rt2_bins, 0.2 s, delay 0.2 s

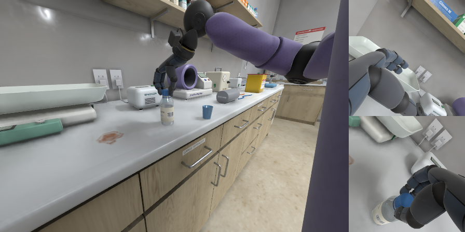R 543 -311 118, 0 0 -100, 100 8 0, 22, tips 18 20 105, 26 58 106, 7 58 106. L 472 32 269, 45 -88 -13, -89 -44 -8, 83, tips 17 11 104, 26 -92 107, 7 -92 107. Camera 235 -64 171, 69 -64 -34, -68 -74 0

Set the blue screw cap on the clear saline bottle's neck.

0 129 128 129 127 128 67 232 128 128 128 128 128 128 128 128 128 128 128 128 128 128 128 0 128 128 128 128 128 128 128 128 128
